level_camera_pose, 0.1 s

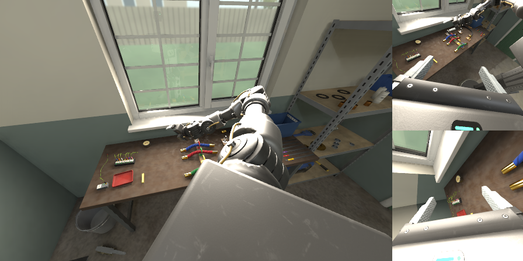R -136 563 636, -65 57 51, 67 75 1, 110. L -462 292 117, 60 49 63, 74 -5 -67, 110. Camera 834, 0 64 76, 100 0 0
R466641409435557551567575501110 L385573279560549563574495433110

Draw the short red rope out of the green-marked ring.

R476658409452559565561576476110
